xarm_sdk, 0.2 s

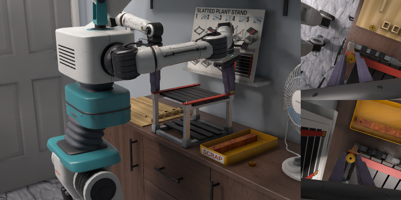R 614 -104 213, 16 1 -99, -96 -24 -16, 26. L 363 102 209, 0 0 -100, 84 54 0, 25. Base. Camera -528 -1361 642, 49 83 -27, 86 -51 -2
right.set_servo_cartesian([613.8, -104.4, 212.9, -170.9, -1.6, -76.5])
right.set_gripper_position(171)
left.set_servo_cartesian([363.1, 102.2, 208.9, 180.0, -0.2, 122.8])
left.set_gripper_position(168)
base.move(0.0, 0.0, 0.0)

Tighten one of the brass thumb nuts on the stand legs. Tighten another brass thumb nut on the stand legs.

right.set_servo_cartesian([613.8, -104.4, 212.9, -170.9, 2.4, -99.9])
right.set_gripper_position(151)
left.set_servo_cartesian([363.0, 101.9, 209.0, 180.0, -0.2, 97.3])
left.set_gripper_position(152)
